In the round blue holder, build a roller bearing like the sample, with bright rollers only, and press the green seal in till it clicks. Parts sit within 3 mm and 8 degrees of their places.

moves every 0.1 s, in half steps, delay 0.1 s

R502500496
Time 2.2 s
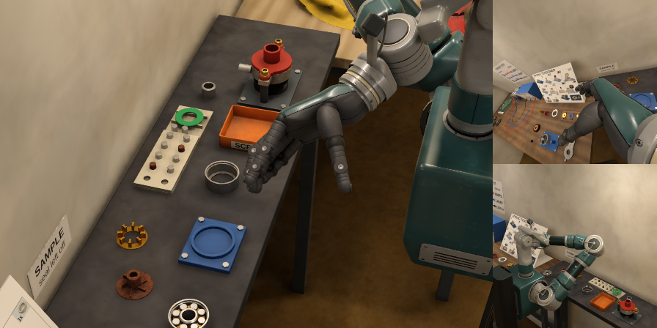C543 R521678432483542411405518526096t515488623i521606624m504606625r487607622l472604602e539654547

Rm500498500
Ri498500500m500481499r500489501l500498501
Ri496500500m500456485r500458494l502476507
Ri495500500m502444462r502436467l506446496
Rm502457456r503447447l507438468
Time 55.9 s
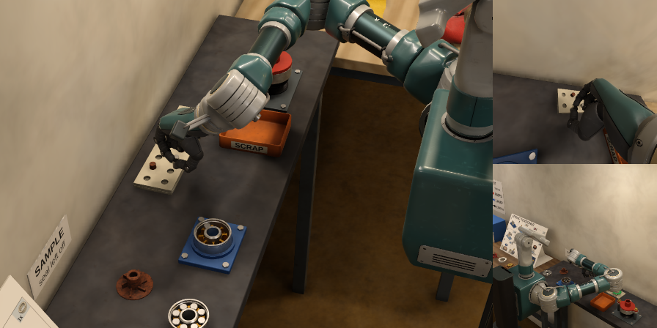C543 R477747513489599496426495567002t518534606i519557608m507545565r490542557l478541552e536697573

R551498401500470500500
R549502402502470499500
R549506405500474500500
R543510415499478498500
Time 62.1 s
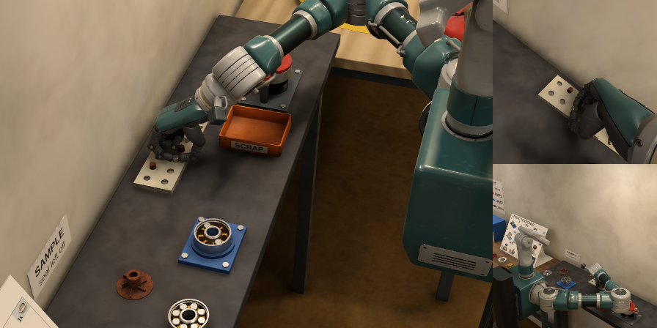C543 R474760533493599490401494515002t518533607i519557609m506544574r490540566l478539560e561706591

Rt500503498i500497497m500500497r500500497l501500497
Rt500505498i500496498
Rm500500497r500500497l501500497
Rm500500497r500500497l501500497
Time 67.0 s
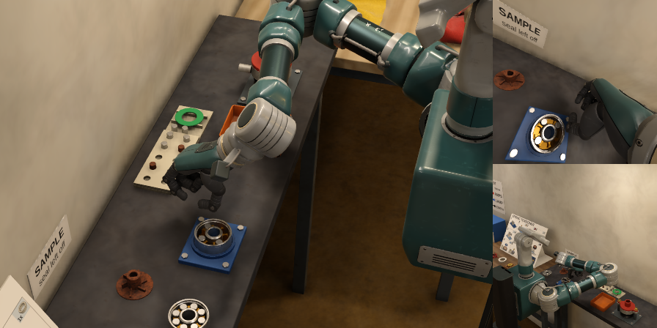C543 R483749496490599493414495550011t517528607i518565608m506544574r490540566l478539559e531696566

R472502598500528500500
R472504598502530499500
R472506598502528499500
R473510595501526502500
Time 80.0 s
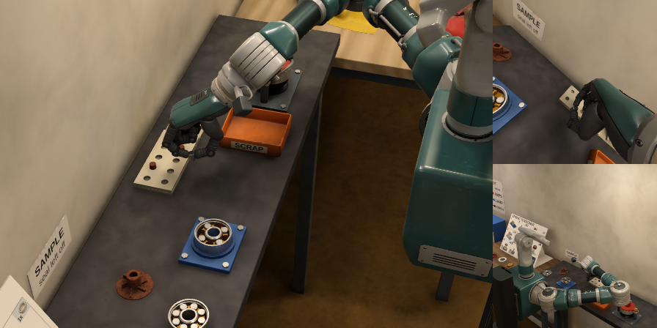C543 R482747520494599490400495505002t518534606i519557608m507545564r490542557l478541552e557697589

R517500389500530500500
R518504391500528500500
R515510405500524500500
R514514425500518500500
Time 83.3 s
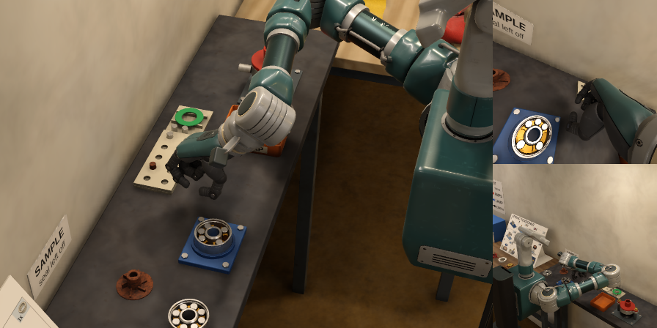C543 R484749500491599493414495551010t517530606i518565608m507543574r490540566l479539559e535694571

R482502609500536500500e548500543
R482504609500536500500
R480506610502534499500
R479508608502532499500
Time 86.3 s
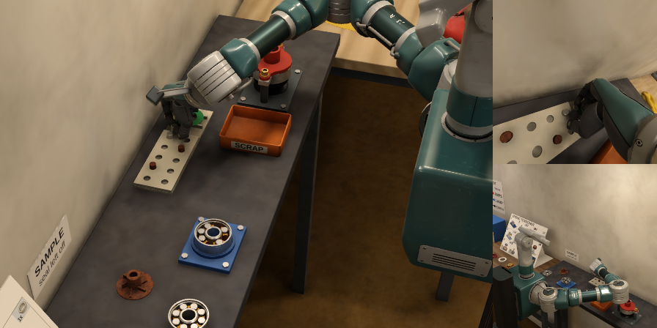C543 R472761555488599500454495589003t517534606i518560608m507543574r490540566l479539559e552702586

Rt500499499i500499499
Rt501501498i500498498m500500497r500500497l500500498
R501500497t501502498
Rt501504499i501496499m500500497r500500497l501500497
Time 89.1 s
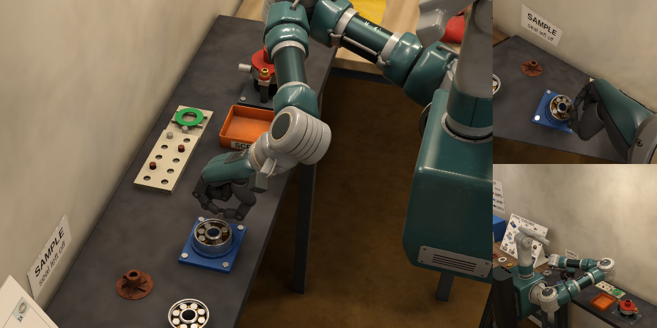C543 R496748483491599493409494540002t518534606i518557608m507544565r490542557l478541552e526692558

R502520492
R502518496
R501518497
R501516497t500502499i500497498r500501500
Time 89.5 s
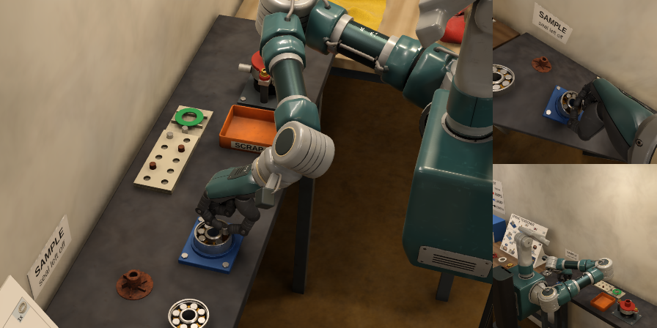C543 R497752480492599492408495538002t518534606i518557608m507544565r490542557l478541552e524694556

R501510497t500501500i500499500r500501500
Rt500499500i500501500r500499500
Rt500498500i500501500r500499500
Rt500497500i500502499
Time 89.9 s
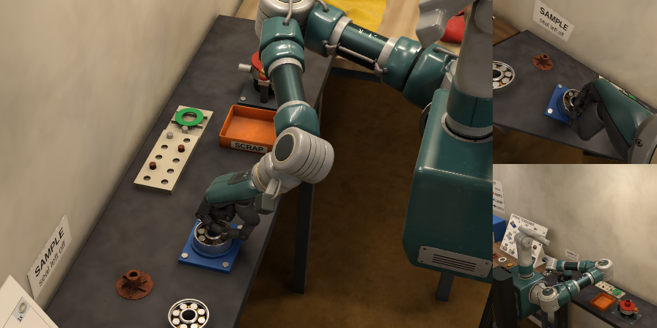C543 R497755480491599492408495538002t518534606i518558608m507544565r490542558l478541552e524695556

Rt500497501i500502500
Rt500495501i499506500m500500502r500500501l500499501
Rt500495501m500499505r500499504l501498503
Rt500495501m500499507l501497503
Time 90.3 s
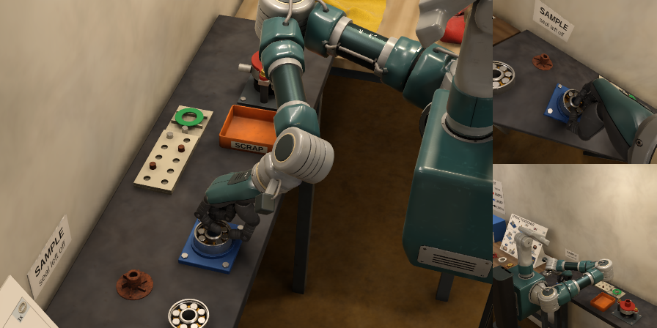C543 R497755480492599492408495538007t518531606i518561608m507544565r490541558l478541552e524695556

Rt500499500m500500506l501499505
Rt500502500m500500505r500500502
Rr500500502
Rr500500502l500500502
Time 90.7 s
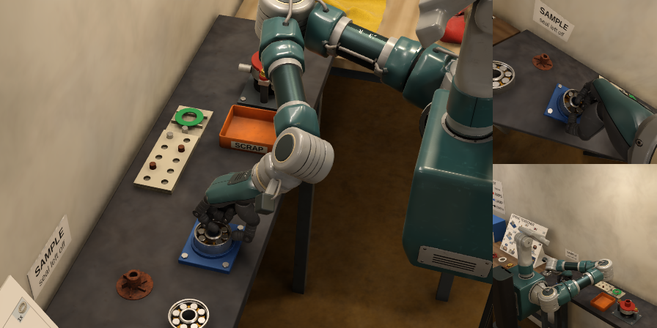C543 R497755480492599492408495538012t518527607i517565608m507544572r490540562l479539557e524695556

Rr500500502l500500502
Rr500500502
R502498499r500500502
R501488502
R498478508501498502500r500500501
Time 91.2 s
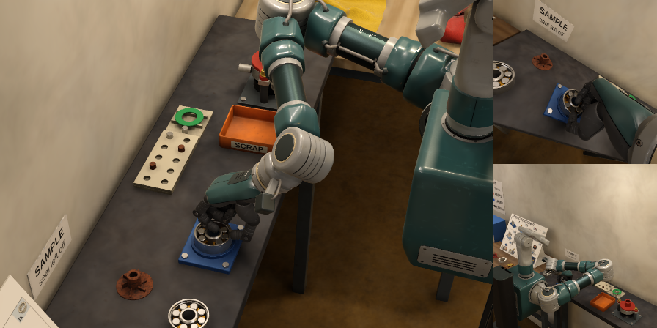C543 R497755480492599492408495538010t518529607i517565608m507543574r490540565l479539559e524695556

R492474531
R483478556500496500500
R478484581499494498500
R475488594500494500500
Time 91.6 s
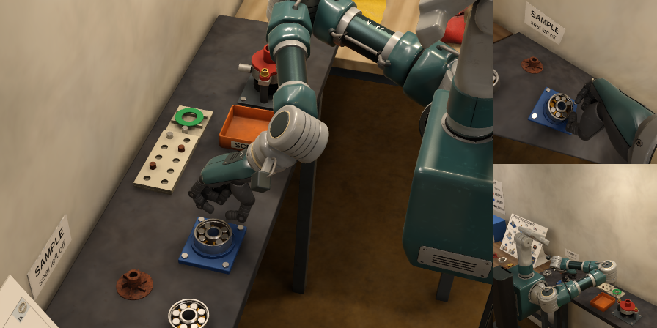C543 R495750487491599492407495537010t518529607i517565608m507543574r490540566l479539559e529693563

R474492600500494500500
R472496598500492500500
R471500596500492500500
R472502598501492502500
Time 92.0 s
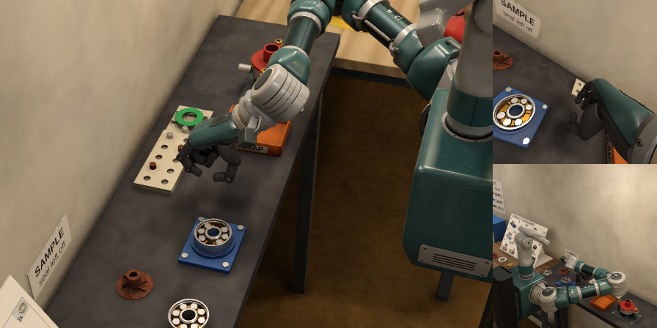C543 R489749510492599491405495531010t518529607i517565608m507543574r490540566l479539559e546695582

R471504599501494502500e582512547
R472506598500494500500
R472506598500492500500
R472508598500492500500
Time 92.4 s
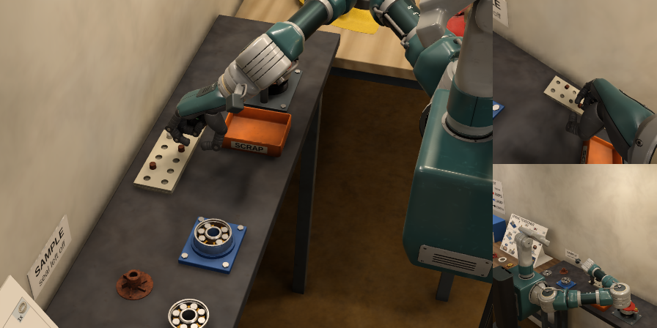C543 R483750532493599491404495526010t518529607i517565608m507543574r490540566l479539559e563698592

R474512593500494500500
R476514582500496500500
R482512561
R490508540501498502500
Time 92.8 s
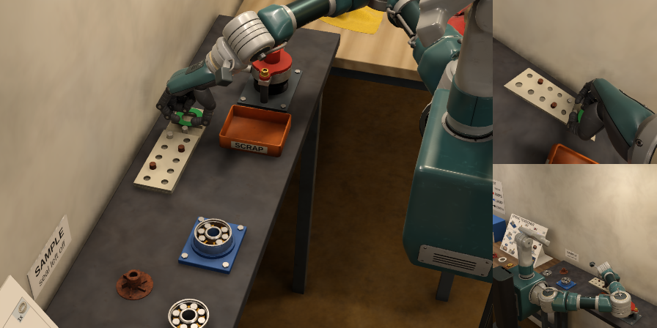C543 R477753551493599490403495522010t518529607i517565608m507543574r490540566l479539559e574701596

R497504518
R500500504
hold
hold
hold
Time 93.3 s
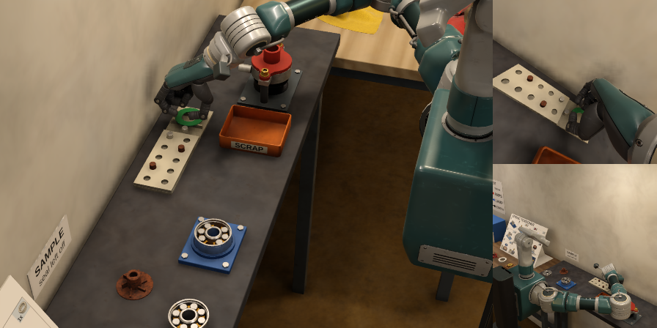C543 R476753555493599491402495521010t518529607i517565608m507543574r490540566l479539559e576702596

hold
R504508491
R506516487
R506522487
R505520490
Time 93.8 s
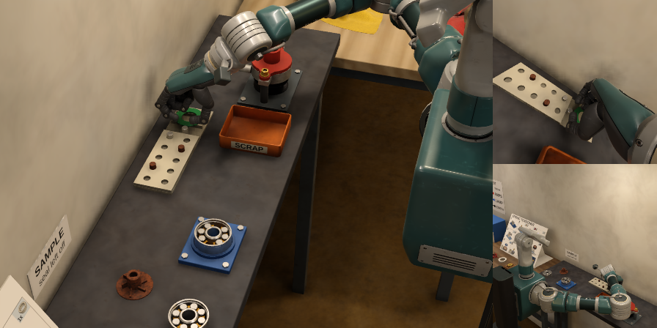C543 R477756554493599491402495521010t518529607i517565608m507543574r490540566l479539559e576703596

R503522493
R502522496e500500500
R501514497e500496500
hold
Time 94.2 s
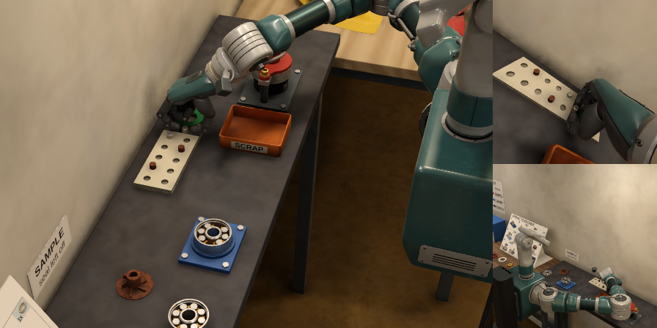C543 R477761553493599491402495521010t518529607i517565608m507543574r490540566l479539559e575704596

hold
Rt500503500i501497500
Rt500505500i501495500
Ri501495500
Ri500495500
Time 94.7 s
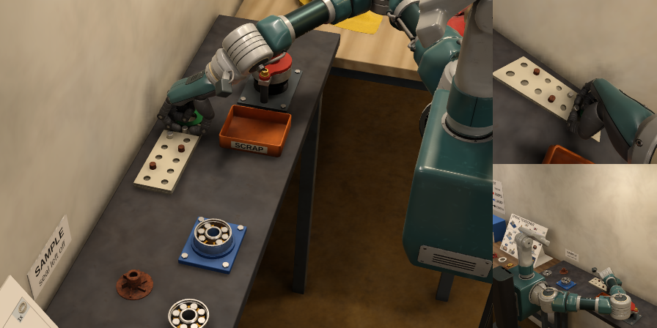C543 R477761553493599491402495521005t518532607i518561608m507543574r490540566l479539559e575704596

Ri500495500
Rt500501500i500495500
Rt500498499i500499499
Rt500501498i500498498m500500498r500500498l500500498
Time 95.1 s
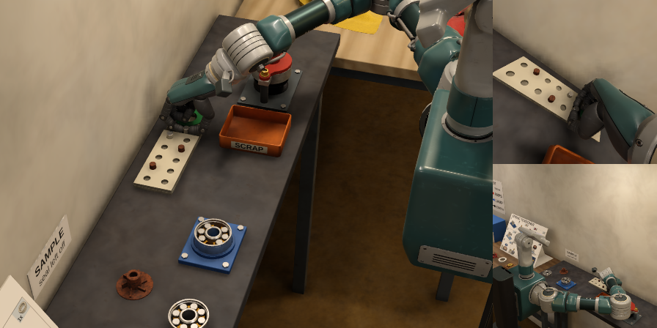C543 R477761553493599491402495521002t518534607i518557609m507543574r490540566l479539559e575704596

Rm500500497r500500497
Rt501504499i501497499l501500497
Rm500500497r500500497
Rt500503499m500500497r500500497l501501498
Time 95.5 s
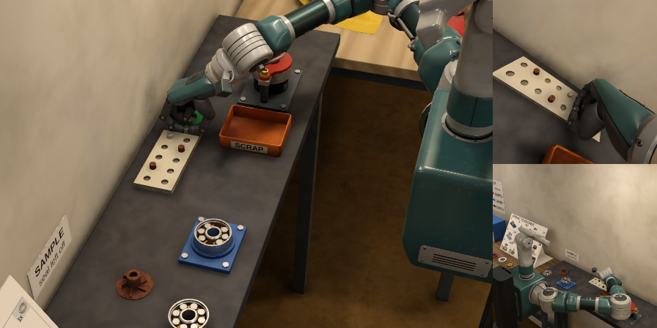C543 R477761553493599491402495521001t518534606i519557608m507543571r490540563l479539557e575704596

Ri500497499m500500497l500501498
Rm500500497r500501498
R501490497
R501480497t500502499r500501499l500500499
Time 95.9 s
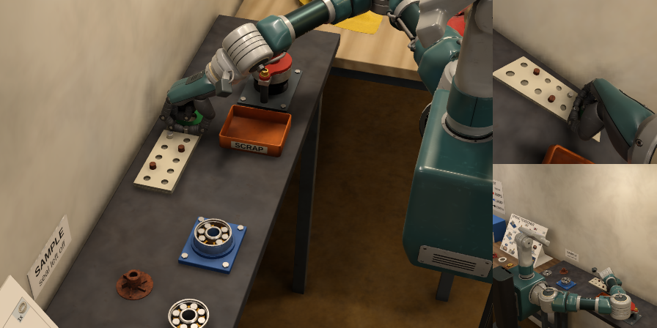C543 R477761553493599491402495521001t518534606i518557608m507543567r490540560l479540555e575704596

R502466492
R505456482m500500501
R510456456500502500500r500500501
R515460427500506500500
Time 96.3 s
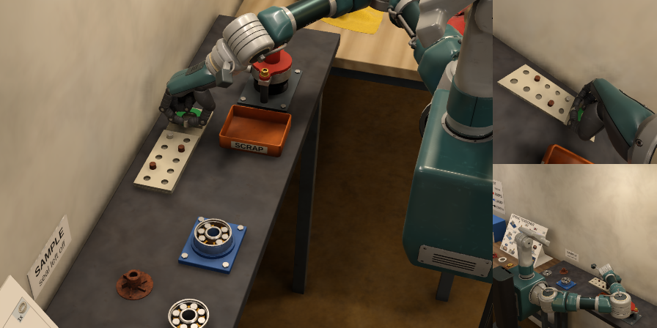C543 R478753551492599491403494522001t518534606i518557608m507543567r490541560l478540554e575702596

R517470404502506499500
R519476396502506499500
R521484392500508500500
R522488389500508500500
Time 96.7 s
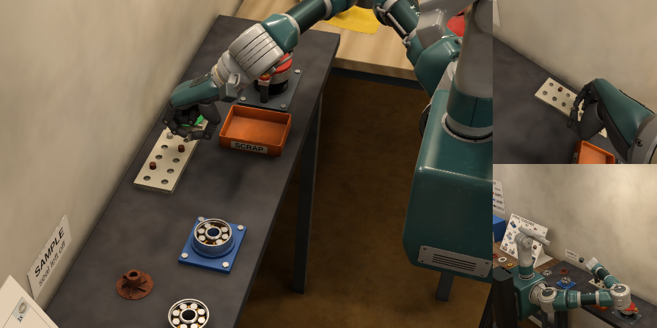C543 R481747531492599491404495526001t518534606i518557608m507543568r490541561l479540554e565698592

R522492389500508500500i501496498r500500499
R522496389500508500500t501503499m500501499r500501499e415474441
R522498389500506500500t501504499i501495498r500501498
R522500389500506500500m500501498l500501499
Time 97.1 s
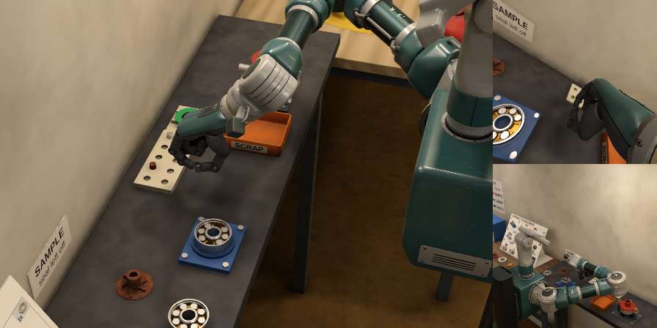C543 R485746508491599492405495532002t518534606i519557608m507544567r490541560l479540554e548693582

R522504389500506500500t500504498r500501498
R521506392500506500500i501495497m500500498l500501499
R518512406500506500500t500504498i500496497
R514516422
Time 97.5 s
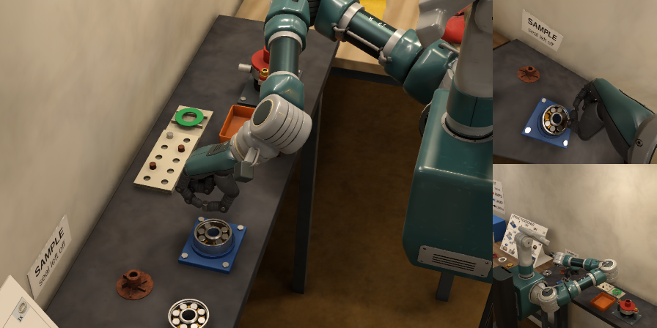C543 R489747485491599492407495536002t518534607i519556608m507544565r490543558l478541553e530690564

R509518451500502500500i501495497
R507520477t500503499i501496498m500500501
R503520493t500502499i501497498r500499501l501499501
R501518497t500503499m500500502r500499502
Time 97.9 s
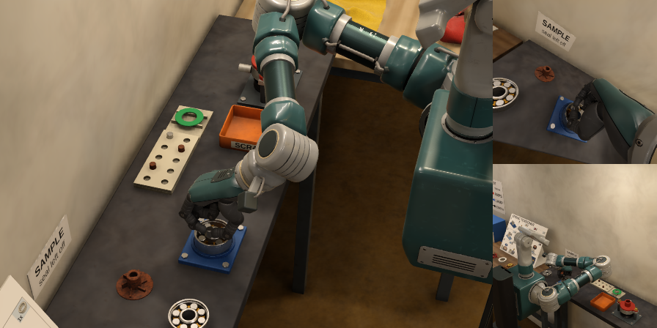C543 R491751477491599492408495538002t518534607i519556608m507544565r490543558l478541553e523692553

R501518497m500500502
R502516496t500502499i500498499l500500501
R503512498t500501500i500499500m500500499r500500499l500501500
R502504499t500499500i500501500l500500499
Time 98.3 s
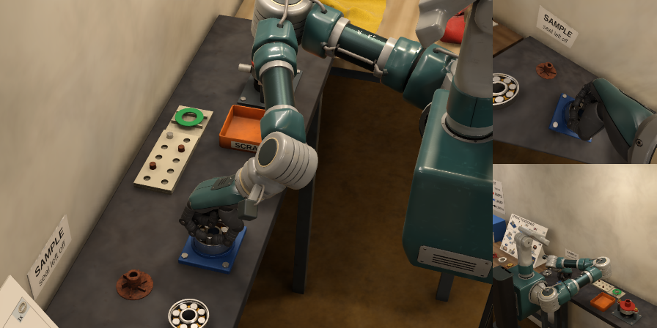C543 R491755477491599492407495537002t518534607i519557608m507544567r490542560l479540554e522694552

Rt500498500l500500499
Rt500497500i500502500
Rt500497501i500503500
Rt500494502i499507500m500500501r500500501l500500501
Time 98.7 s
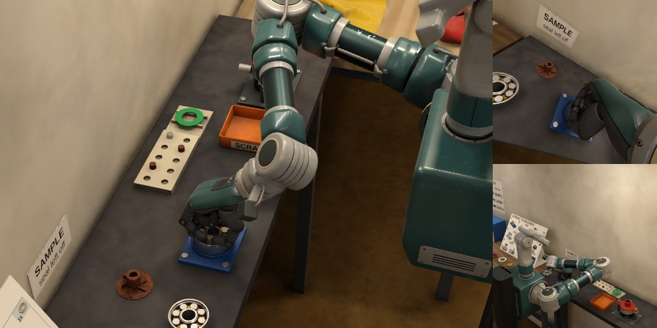C543 R491755477491599492407495537004t518532606i519558608m507544566r490541559l478540553e522694552

Rt500494502m500499505r500500502l500500502
Rt499494501m499500506
Rt499495500m499500506r500500502
Rm500500504r499500502l500500502
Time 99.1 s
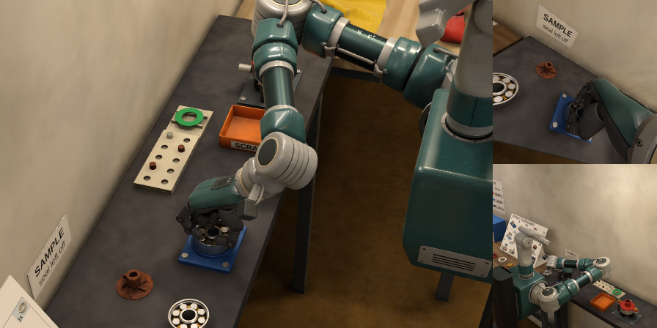C543 R491755477491599492407495537011t518528607i518564608m507543570r490541560l478540555e522694553

Rm500500503
Rr500500502
Rt500498500r500500502l500500502
Rr500500502
R501500497500502500500r500500502
R500488500t501499501
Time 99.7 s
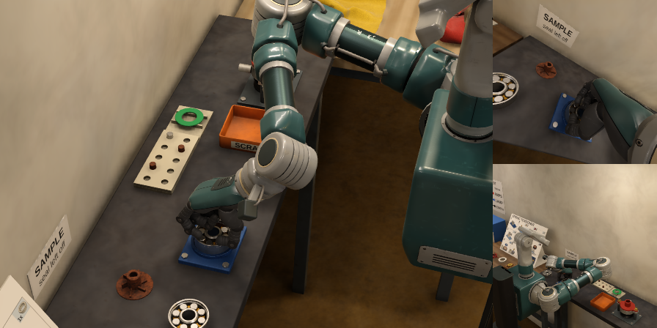C543 R491755477491599492407495537013t517526605i518565608m506544574r490541564l478540558e522694553

R498478508500506500500i500500499r500499501l501499501
R493474533501514502500t501502501r500499501
R486478556499522503500t500504500
R482484576499530503500
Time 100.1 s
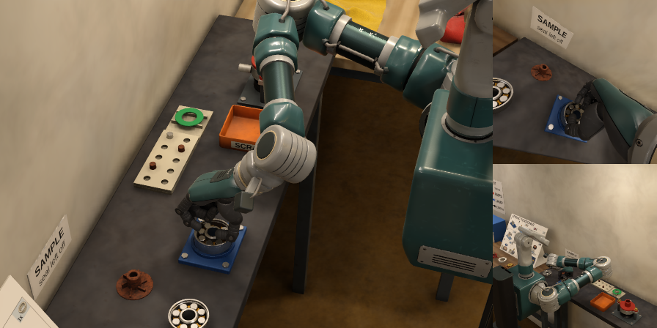C543 R490752480491599493409495542014t518525606i518565608m506544574r490541565l478540559e523692554

R482488583499534503500l500500501
R482492583499536503500
R482496580498538504500
R482500576499538503500
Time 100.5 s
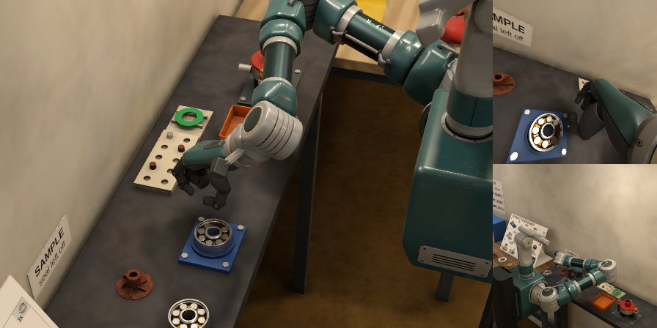C543 R486749497487599494422494562010t518529606i518565607m506544574r490540566l478539560e530691564

R481502574498538501500
R481502574499538503500e524484523
R483502575499538503500e525478520
R482500573499536503500e522490519
